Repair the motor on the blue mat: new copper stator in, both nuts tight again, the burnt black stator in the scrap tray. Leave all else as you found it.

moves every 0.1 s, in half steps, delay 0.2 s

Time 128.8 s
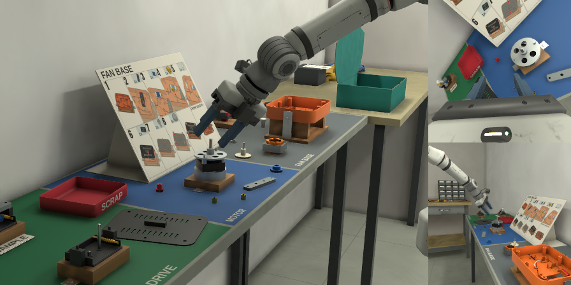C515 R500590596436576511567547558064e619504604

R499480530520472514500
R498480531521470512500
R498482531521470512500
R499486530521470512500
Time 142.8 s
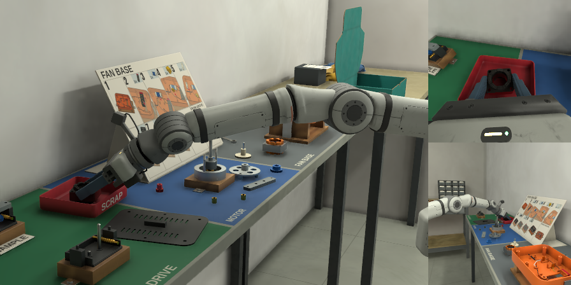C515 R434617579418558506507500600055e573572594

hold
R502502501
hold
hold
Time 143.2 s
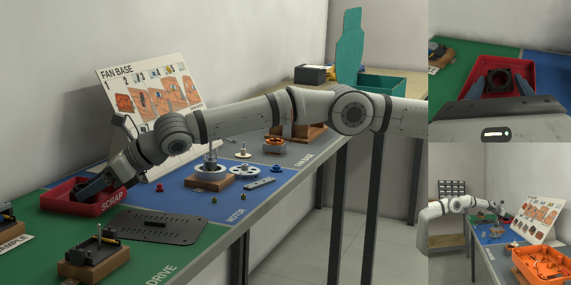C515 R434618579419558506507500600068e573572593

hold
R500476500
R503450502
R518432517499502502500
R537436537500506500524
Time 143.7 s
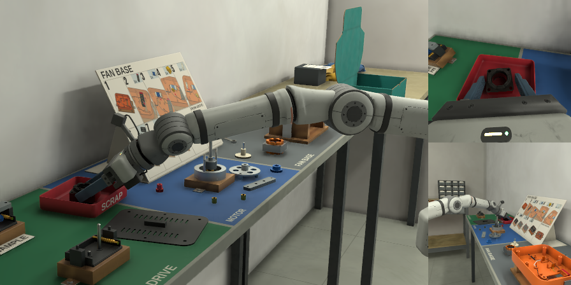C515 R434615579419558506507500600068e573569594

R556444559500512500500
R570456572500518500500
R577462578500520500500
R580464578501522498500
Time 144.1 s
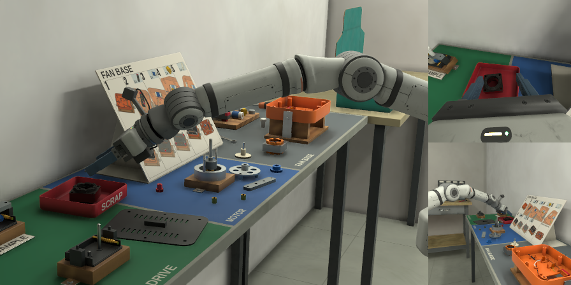C515 R443603588419557511513501599083e581544598

R581468580501524498500
R582472583501524498500
R581476585500524500500
R582480583500526500500
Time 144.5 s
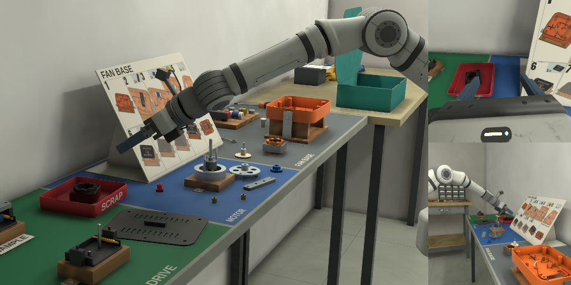C515 R460595604421557523528500596092e593525603

R583484584501526498500
R583488584501526498500
R582492586501528498500
R582496586501528498500
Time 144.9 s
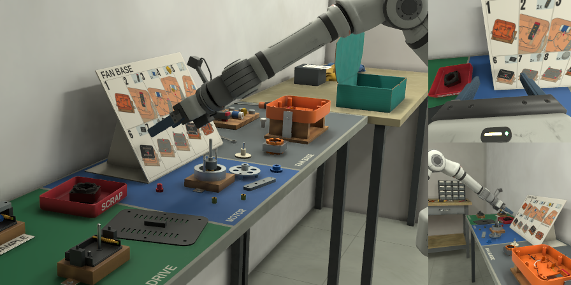C515 R477591621427558536544500590092e604513608

R585498585500528500500
R585502585498530499500
R586508583499530497500
R583512584501530498500
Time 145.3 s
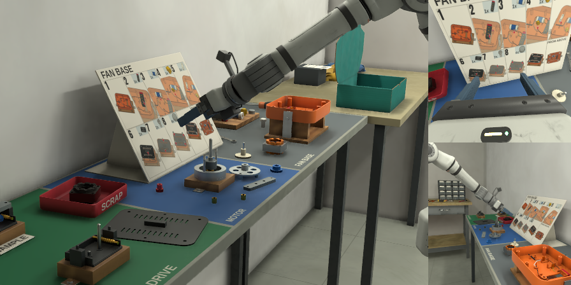C515 R495590639435558550561501579092e613506612

R585514585500530500500
R584518582500532500500
R585522581501532498500
R584526580501532498500
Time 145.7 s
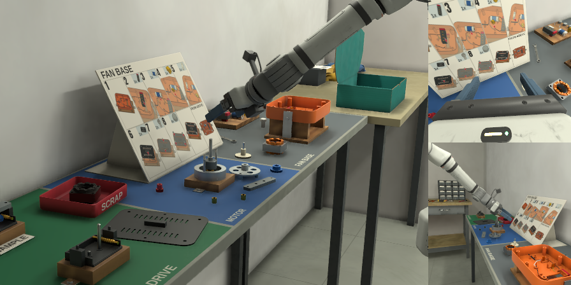C515 R515593658449558563578501562092e620503616

R584530580500532500500
R584532580500532500500
R583534577500532500500
R577534571498528499500
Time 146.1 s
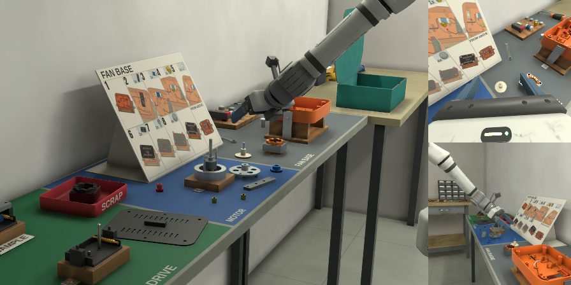C515 R533599675465558573590501543092e622502621

R555540552499520497500
R532542529501510498500
R510532510
R503514502
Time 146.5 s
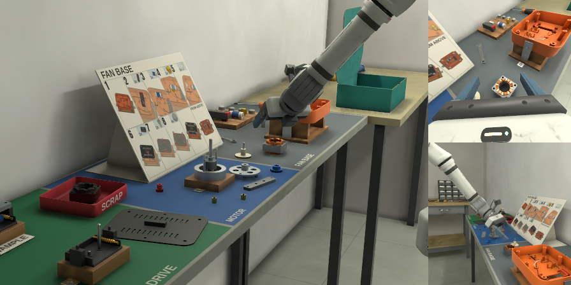C515 R545606686476559577596500529092e620503626

hold
hold
hold
R500502500491494495500
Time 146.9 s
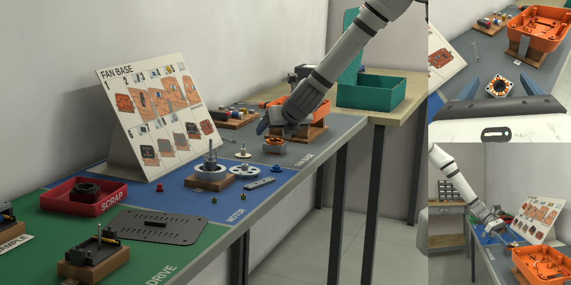C515 R546609686477559578596500529092e618504626

R501504498484486488500
R503504499478480485500
R502506497476474486500
R500506496476470489500
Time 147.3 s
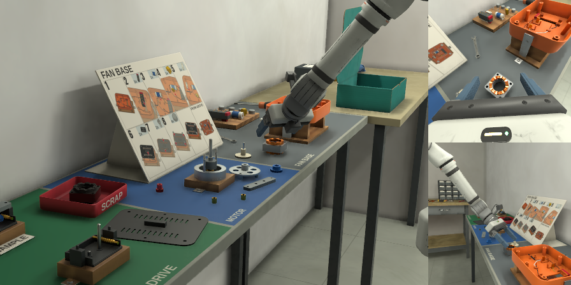C515 R546610686475567569593497537092e622502627

R498504495479468493500
R498502495480466498500
R499502497484464500500
R499502497486464504500
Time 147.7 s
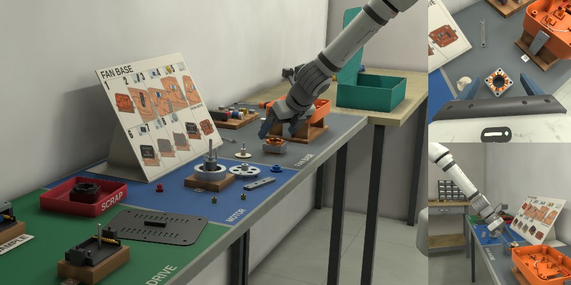C515 R546611685465579551582500558092e628500630

R498504496490464506500
R497500498495470509500
R498498499500476509500
R500500496501480507500
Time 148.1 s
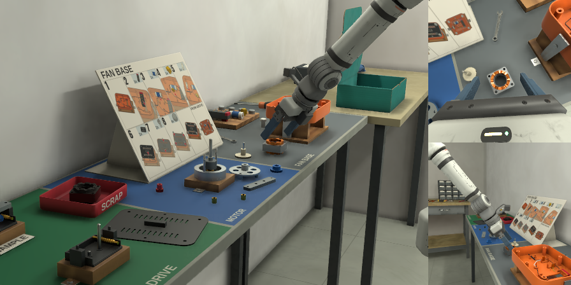C515 R545611685451580535565508575092e632499633

R500502496501480507500
R498500496505476512500
R497498501511472518500
R498496503516472521500
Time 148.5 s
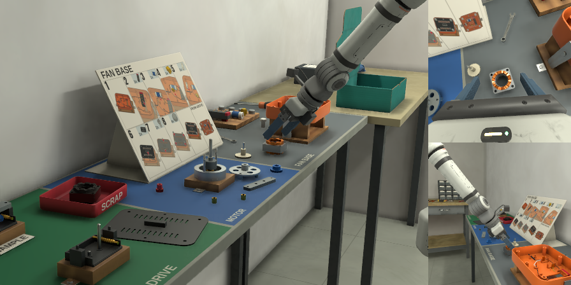C515 R545611684441576527552511585092e634498635

R499496502520474518500
R497496501521478516500
R499498502519484515500
R502498501513490510500
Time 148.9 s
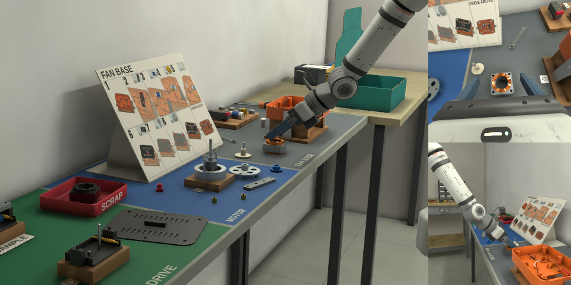C515 R544610684426563524534504594092e634499638

hold
R500498500
hold
hold
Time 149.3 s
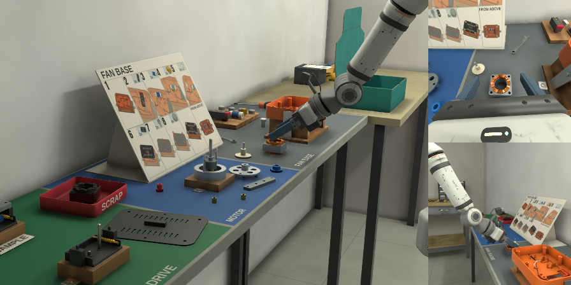C515 R544610685423559524530500595092e634499639

hold
R499512502
R496522502500502500492
R496528502
R498524499
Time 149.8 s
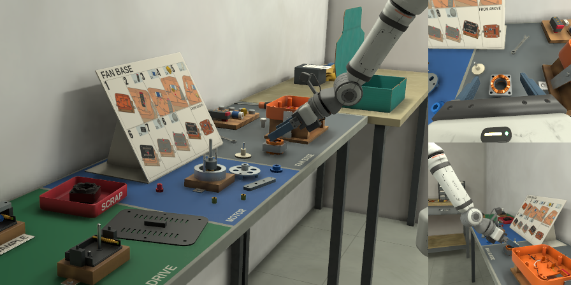C515 R544612685423559524530500595092e632501640

R501524498
R500522500
R500514500
hold
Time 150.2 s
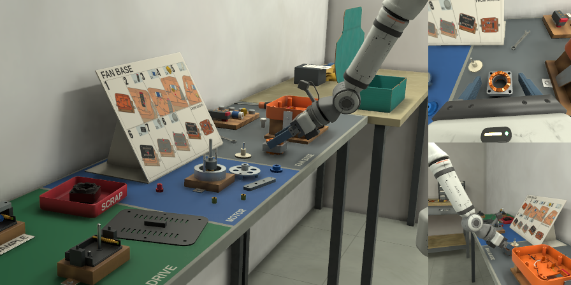C515 R544617685423559525531500595084e628503642

hold
R500500500500500500460
R500500500500500500460
R500500500500500500460
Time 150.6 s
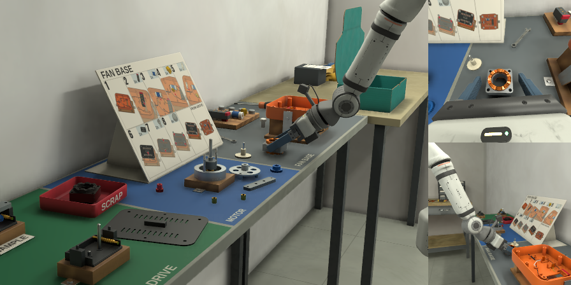C515 R544618685423559525531500595081e628503643

R501500498500500500460
R500500500500500500460
R500500500500500500490
R500500500500500500490
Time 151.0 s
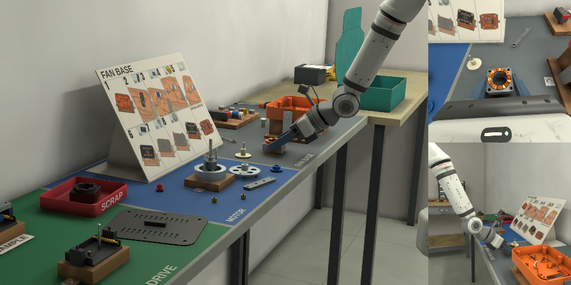C515 R544618685423559525531500595055e628503643

R500500500500500500490
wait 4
R500476500
R499450497502498501500
R494420490502496501500
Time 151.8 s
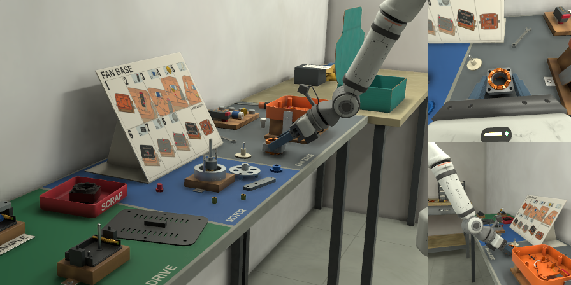C515 R544615685423559525531501595055e629503642

R488406477502492501500
R474404457502486501500
R462416437499480502500
R452436422499476502500
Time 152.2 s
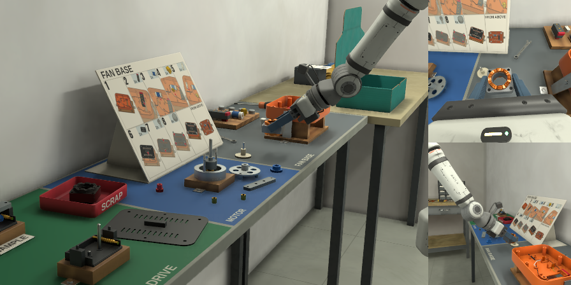C515 R541600680422559520525500597055e639496633

R446452412500476500500
R441462405502474501500
R440468404501474503500
R442474403499474502500
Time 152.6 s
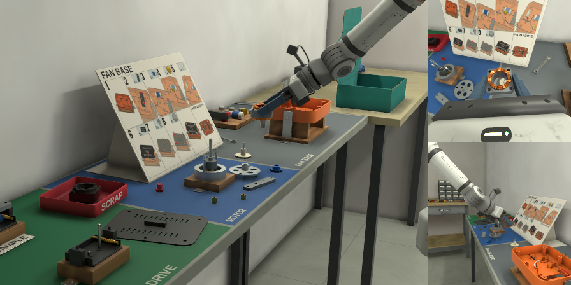C515 R528588660419559504505499600055e641494627

R442480403499474502500
R442486400499474502500
R442490400500474500500
R442494400500474500500
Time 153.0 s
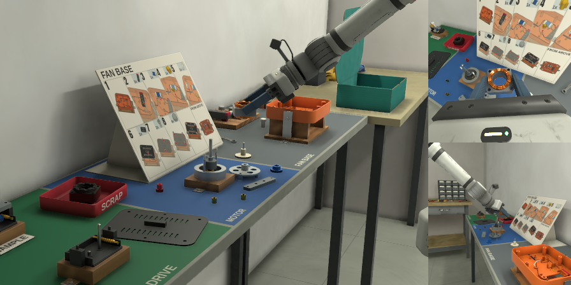C515 R517585642420559491489500599055e636495624

R442500400499476502500
R445506407499478502500
R452512418499482502500
R469526445500488500500
